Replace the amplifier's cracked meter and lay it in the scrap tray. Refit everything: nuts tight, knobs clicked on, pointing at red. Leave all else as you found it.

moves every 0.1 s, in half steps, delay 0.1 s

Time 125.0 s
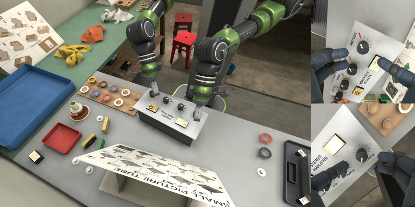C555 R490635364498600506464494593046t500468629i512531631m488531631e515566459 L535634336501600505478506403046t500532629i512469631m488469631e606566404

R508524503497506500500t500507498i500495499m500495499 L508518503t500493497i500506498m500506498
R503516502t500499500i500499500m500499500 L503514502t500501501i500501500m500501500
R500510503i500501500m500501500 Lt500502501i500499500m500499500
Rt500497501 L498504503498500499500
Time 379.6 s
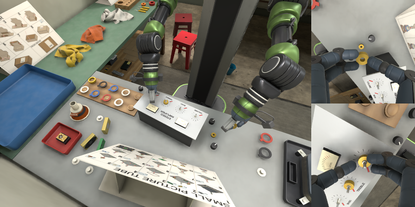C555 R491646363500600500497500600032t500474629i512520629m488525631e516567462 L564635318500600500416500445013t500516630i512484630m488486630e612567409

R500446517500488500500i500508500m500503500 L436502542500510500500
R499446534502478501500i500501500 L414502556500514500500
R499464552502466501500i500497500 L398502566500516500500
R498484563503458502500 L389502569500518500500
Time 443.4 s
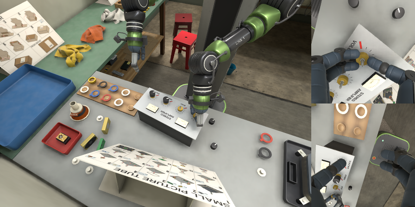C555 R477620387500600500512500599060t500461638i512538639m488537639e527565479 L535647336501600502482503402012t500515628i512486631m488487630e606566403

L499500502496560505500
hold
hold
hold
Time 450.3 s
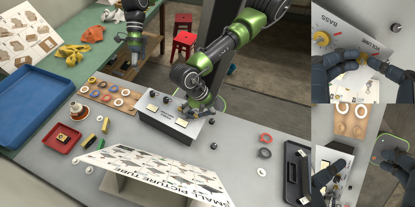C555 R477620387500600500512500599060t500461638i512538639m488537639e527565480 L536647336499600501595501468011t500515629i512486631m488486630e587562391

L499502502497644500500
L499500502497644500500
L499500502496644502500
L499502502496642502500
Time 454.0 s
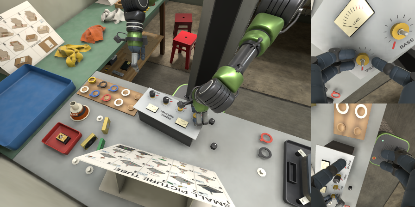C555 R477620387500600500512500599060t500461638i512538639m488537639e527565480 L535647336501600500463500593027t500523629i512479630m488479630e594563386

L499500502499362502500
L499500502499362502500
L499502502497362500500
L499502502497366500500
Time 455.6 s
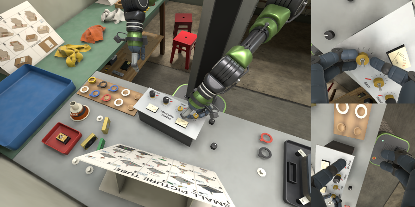C555 R477620387500600500512500599060t500461638i512538639m488537639e527565479 L535647336500600501408500461018t500519629i512484630m488484630e608567404

L499500502500506500500t500496500i500505500m500505500
L500502503500506500500t500496501i500501500m500502500
L500502503500522500500t500499499i500502499m500502499
L499502504498546499500t500496496i500504497m500504497
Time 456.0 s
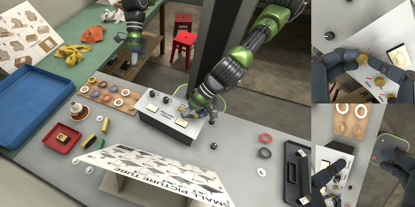C555 R477620387500600500512500599060t500461638i512538639m488537639e527565479 L535647336500600500406500466013t500516630i512486631m488486631e608567404

L499502504500580500500t500493494i500506496m500506496
L499502504500610500500t500495497i500504498m500504498
L498500503502630501500t500496499
L498500503502640501500t500496499i500505498m500504498
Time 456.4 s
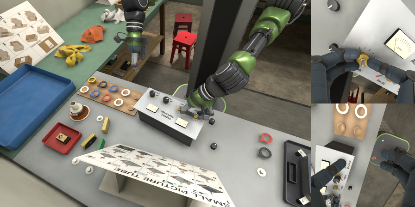C555 R477620387500600500512500599060t500461638i512538639m488537639e527565479 L535647336501600500402501521011t500515627i512487630m488487630e604566399

L498500503502642501500t500495498m500505497
L499500504502642501500t500494497i500506497m500506497
L500500503502642501500i500507497
L500500503501642498500t500495498
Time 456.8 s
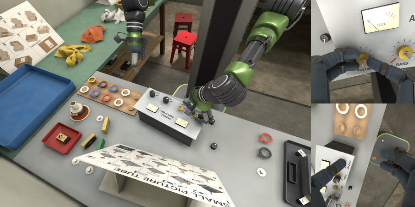C555 R477620387500600500512500599060t500461638i512538639m488537639e527565479 L535647336499600499449500586010t500514627i512486630m488487630e595563387

L500500503501644498500
L500502503500644497500t500499501i500505497m500504497
L500502503501642498500t500501502i500502499m500501499
L500502503500642497500
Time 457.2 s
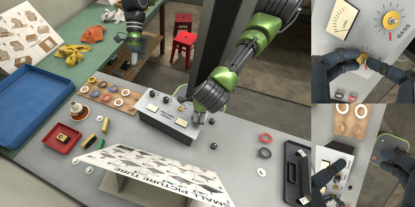C555 R477620387500600500512500599060t500461638i512538639m488537639e527565479 L535647336499600500530500595010t500514627i512487631m488487631e586559380

L500502503500642497500
L500502503498644499500t500500501
L500502503498644499500
L502502501497644498500
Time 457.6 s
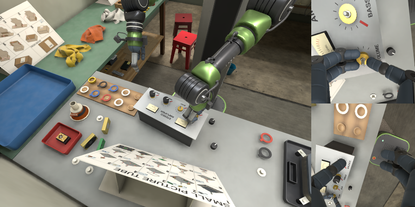C555 R477620387500600500512500599060t500461638i512538639m488537639e527565480 L535646336499600501591501542010t500514627i512487631m488487630e581558382

L502502501497642498500i500501499
L502504501497642498500
L502504501497644500500
L500504503497644500500t500499500i500504498m500502499
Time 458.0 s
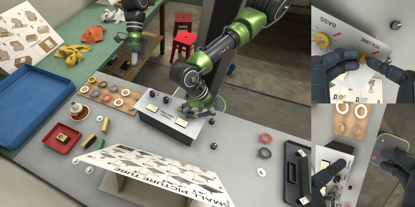C555 R477620387500600500512500599060t500461638i512538639m488537639e527565480 L535646335499600501593501463011t500514628i512485631m488488630e586562390

L502504504497644500500
L502502507496644499500
L502502504497644500500
L502504504497644500500
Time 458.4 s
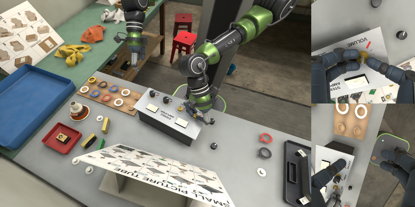C555 R477620387500600500512500599060t500461638i512538639m488537639e527565480 L535646336500600502535502406010t500514628i512485631m488489629e598565398

L503504502497638500500
L505504504498628503500i500506498m500497501
L506504502498606503500
L506502502498568503500t500498500i500507497m500495503
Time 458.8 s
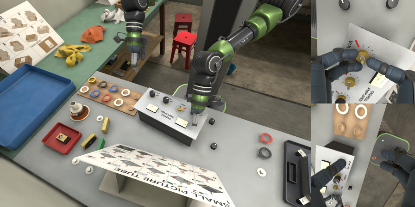C555 R477620387500600500512500599060t500461638i512538639m488537639e527565480 L535646336501600502461502408010t500514627i512485631m488490629e607566404

L503502500t500498500m500498502
L503502500496510502500
hold
hold
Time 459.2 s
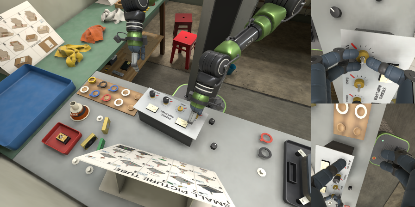C555 R477620388500600500512500599060t500461638i512538639m488537639e526565479 L535646336500600500449500414009t500513628i512484632m488490629e608567405

L504504498500498500500t500499500i500506497
L504504498500490500500i500502499m500499501
L506504499500460500500t500501500i500499500m500499500
L506504499498424499500t500502500i500498500m500498500
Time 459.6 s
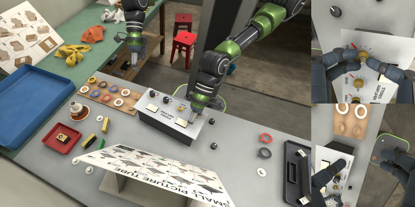C555 R477620388500600500512500599060t500461638i512538639m488537639e526565479 L535646336500600501455501411009t500513628i512484632m488489630e608567404

L504504501498394499500t500504500i500497500m500497500
L504504501498378499500t500505500i500495500m500496500
L504504501497372500500t500507501m500491500
L500502500497372500500t500508502i500497499m500491501
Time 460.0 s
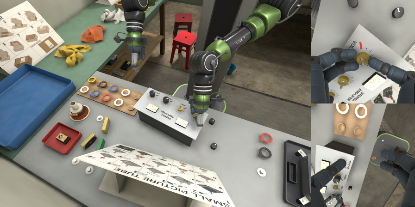C555 R477620387500600500512500599060t500461638i512538639m488537639e526565479 L536647336500600501518501402020t500519628i512480632m488484629e601566400

L497500500498372499500t500503501i500499499m500494501
L496498502498372499500t500501501m500498501
L498498503500372497500
L499498502500372497500
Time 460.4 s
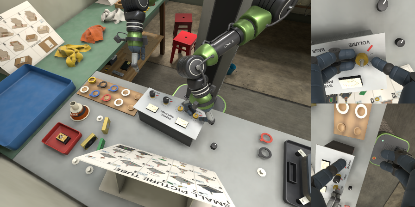C555 R477620387500600500512500599060t500461638i512538639m488537639e527565479 L536647336499600500580501440027t500522629i512479631m488478631e590563393

L499498502500372497500
L499500502500374497500
L500500503500404497500
L500500503501446498500
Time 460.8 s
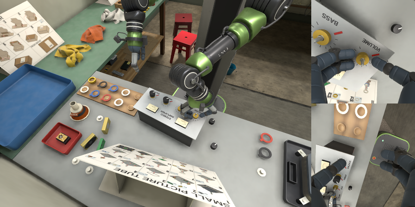C555 R477620387500600500512500599060t500461638i512538639m488537639e527565480 L536647336500600500600500507027t500522629i512479631m488478631e582559385

hold
hold
hold
hold
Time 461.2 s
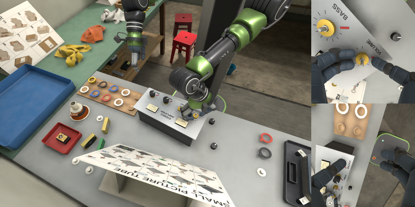C555 R477620387500600500512500599060t500461638i512538639m488537639e527565480 L536647336500600500599500516027t500522629i512479631m488478631e581559384

L499500502500502500500t500495500i500505500m500505500
L499500502500504500500
L500500503500506500500t500495500i500505500m500505500
L499500504499506502500t500495500i500505500m500505500
L499500504499506502500t500495500i500505500m500505500
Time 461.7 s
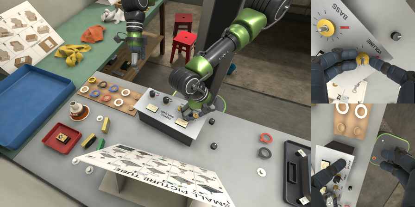C555 R477620387500600500512500599060t500461638i512538639m488537639e527565480 L536647336500600501599500514017t500517629i512484631m488484631e581559384

L500500503500510500500t500499500i500505500m500505500
L499500502498528499500t500501500i500500499m500505500
L500502503498552499500t500497498i500502498m500501499
L500502503500584500500t500492496i500505497m500503497
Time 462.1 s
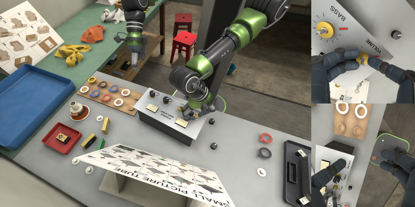C555 R477620387500600500512500599060t500461638i512538639m488537639e527565480 L536647336500600500600500504013t500517630i512486631m488488631e582560386

L500502503500610500500
L500500503500628500500t500492496i500507497m500504498
L499502504500636500500t500493496i500509496m500504498
L501504506500638500500t500496498i500507496m500502499
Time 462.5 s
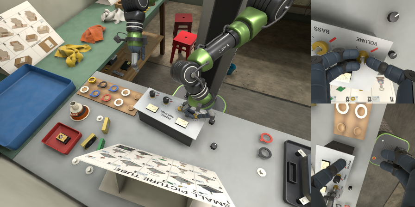C555 R477620387500600500512500599060t500461638i512538639m488537639e527565480 L535646335500600501583501444008t500512627i512484632m488490629e590563393

L502504507500638500500i500509496
L502506507499640502500t500496499i500510495
L504504508497638500500t500495499i500511495
L505504506497632500500t500495498i500512494m500499501
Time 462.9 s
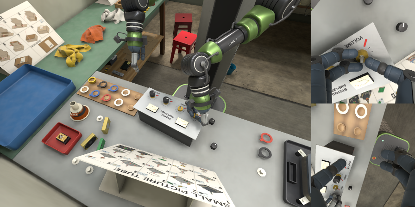C555 R477620387500600500512500599060t500461638i512538639m488537639e527565479 L535646335500600502518502402006t500511627i512483632m488493628e602566401

L505506506499624502500
L502506504499594502500t500494498m500502500
L499506504498556503500
L498506506499522502500
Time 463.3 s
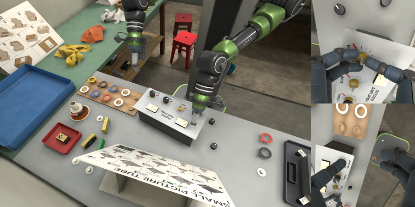C555 R477620387500600500512500599060t500461638i512538639m488537639e527565479 L536646335501600500453501412004t500511627i512487630m488494628e608567405

hold
Lt500494497i500508497m500501500
hold
Lt500495498i500506498
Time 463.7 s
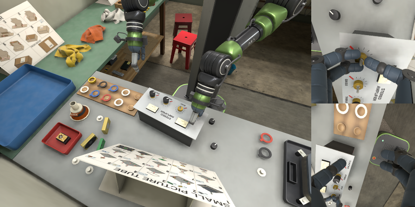C555 R477620387500600500512500599060t500461638i512538639m488537639e527565479 L536646335500600500448500414002t500511627i512488631m488494628e608567405

L497506508502502501500t500499499i500502499m500501500
Lt500501500i500499500m500499500
Lt500502500i500497500m500497500
L497500508500498500500t500504500i500495500m500495500
L498480506t500505501i500494500m500493501
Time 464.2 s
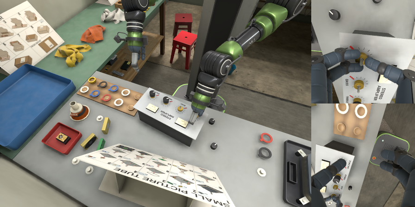C555 R477620387500600500512500599060t500461638i512538639m488537639e527565479 L535646335500600500448500415006t500512627i512485631m488492627e608567405

L502458501500494500500t500516502i500487500m500481502
L515444486503486500500t500517502i500486500m500480502
L533448469503476500500m500485502
L549468454504464498500i500495500
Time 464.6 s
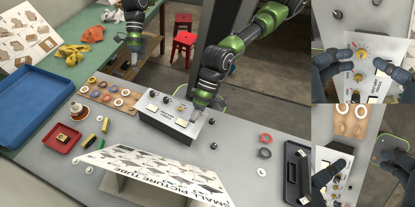C555 R477620387500600500512500599060t500461638i512538639m488537639e526565479 L537638333500600501454501411039t500529629i512472631m488473630e610567406

L559488444504456498500m500497501
L564500438504452498500
L565508436504452498500
L564526438504452498500
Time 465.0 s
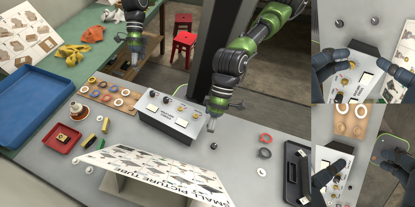C555 R477620387500600500512500599060t500461638i512538639m488537639e526565479 L548637323500600504478504402043t500531629i512470631m488470631e608567404

L559552444502456497500
L541588461501468498500
L526616479500482497500
L510628493
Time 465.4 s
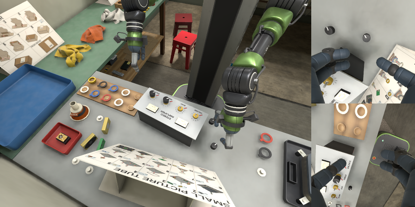C555 R477620387500600500512500599060t500461638i512538639m488537639e527565479 L556649315500600506499506400044t500531629i512470631m488470631e604566398

L503624500
L499600504
L498572506
L501540506
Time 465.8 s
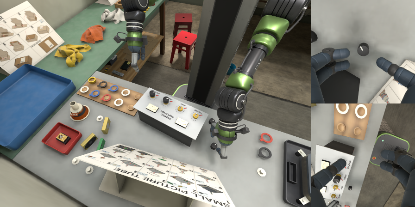C555 R477620387500600500512500599060t500461638i512538639m488537639e527565479 L557668314501600506500506400044t500531629i512470631m488470631e598564390

L499518504
hold
hold
hold
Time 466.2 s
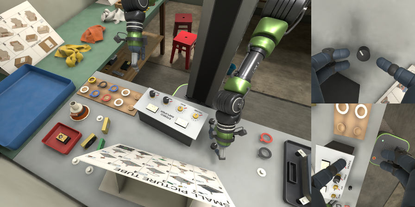C555 R477620387500600500512500599060t500461638i512538639m488537639e527565479 L557670314500600505500505400044t500531629i512470631m488470631e598564388

L499512502t500495500i500505500m500505500
L500524500
L500534500t500495500i500505500m500505500
L499532502t500495500i500505500m500505500
L499522502t500496500i500505500m500505500
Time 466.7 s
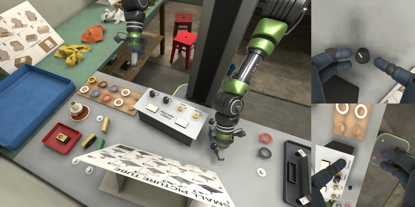C555 R477620387500600500512500599060t500461638i512538639m488537639e527565479 L557674314501600505500505400033t500526629i512475631m488475630e595562384

Lt500495500i500505500m500505500
Lt500496500i500505500m500505500
Lt500496500i500505500m500505500
Lt500496500i500505500m500505500
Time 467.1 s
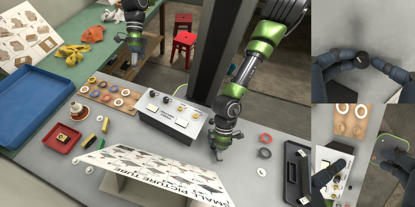C555 R477620387500600500512500599060t500461638i512538639m488537639e527565479 L556676314500600505500505400022t500520629i512481631m488481630e594562383

Lt500500501i500505500m500505500
Lt500498499i500502499m500501499
Lt500493496i500505497m500505497
L500494503t500487492i500508495m500508495
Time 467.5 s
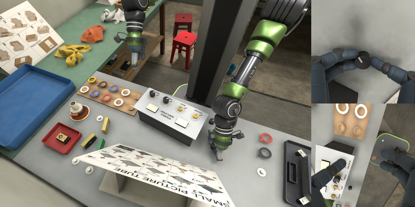C555 R477620387500600500512500599060t500461638i512538639m488537639e527565479 L556676314500600505500505400018t500519629i512484631m488484631e594562383

L500484503t500487492i500509495m500509495
L500464503t500488493i500510495m500510495
L500444503t500489495
L499416504
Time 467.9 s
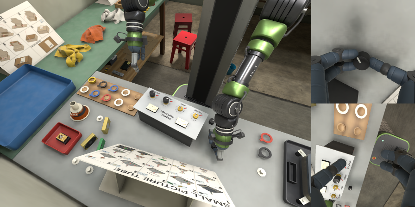C555 R477620387500600500512500599060t500461638i512538639m488537639e527565479 L556672314500600505500505400016t500517627i512484631m488484630e597563387

L499390504
L496372505
L493366510502502501500
L474376525502508501500
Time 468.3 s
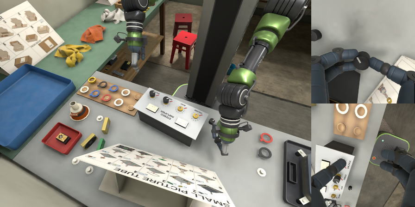C555 R477620387500600500512500599060t500461638i512538639m488537639e527565479 L556654314500600505500505400016t500517627i512484631m488484631e604566397

L449394545500516500500
L424430566500524500500
L406462582501528498500
L398488591501532498500
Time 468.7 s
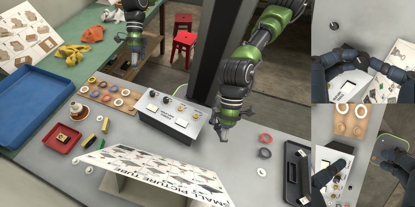C555 R477620387500600500512500599060t500461638i512538639m488537639e527565479 L548637321500600505490505401016t500517627i512484631m488484631e606566402

L392498594500532500500i500511494m500511494
L395500591502532501500
L400500588502530501500
L417500571502526501500
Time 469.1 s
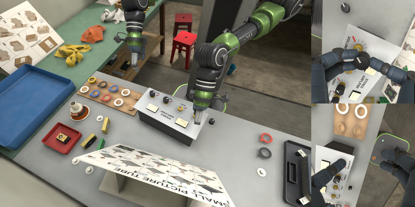C555 R477620387500600500512500599060t500461638i512538639m488537639e526565479 L530636336502600504472505404016t500517627i512484631m488484631e603566402

L439502555502520501500
L465502531
L482502517t500490496
hold
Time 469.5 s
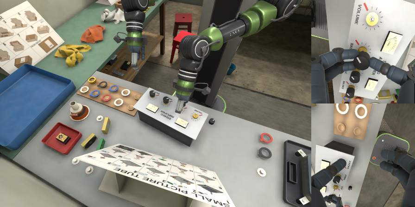C555 R477620387500600500512500599060t500461638i512538639m488537639e527565479 L521636345502600505462505408016t500517627i512484631m488484631e601566401

hold
hold
L500506503504498498500
L500514503511496496500
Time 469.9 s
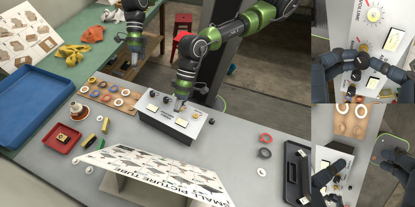C555 R477620387500600500512500599060t500461638i512538639m488537639e527565479 L520636345502600505462506408016t500517628i512484631m488484631e600566401

L499524502514494495500
L500530503515494494500
L500534503
L500534503
